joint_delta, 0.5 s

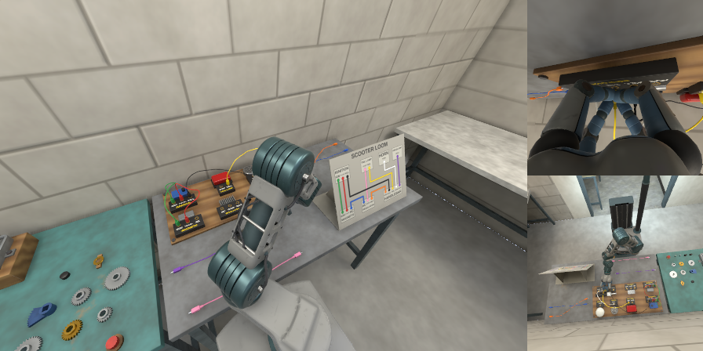R joints -31 98 25 127 -35 -6 -88, 543 -231 909, 71 -21 -67, 66 53 53, 8, tips 0 -11 153, 6 0 151, 0 17 156, -17 0 156. Torso joints 577. Base. Head -28 42. Camera 13 125 1555, 65 -34 -67, -46 -89 0

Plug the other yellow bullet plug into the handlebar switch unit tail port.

R503493531495504480489492t500515491i478500484m500467478r533500478 T499 B500500500
